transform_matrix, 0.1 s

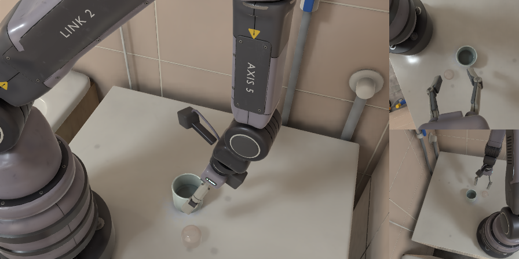R 224 115 111, -38 6 -92, 14 99 1, 56. Camera 349 -262 669, -23 66 -72, 94 33 0
matrix: -0.913 0.143 -0.383 0.224 0.129 0.990 0.061 0.115 0.388 0.006 -0.922 0.111; gripper: 0.056

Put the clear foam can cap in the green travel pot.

matrix: -0.882 0.160 -0.442 0.224 0.143 0.987 0.073 0.095 0.448 0.001 -0.894 0.081
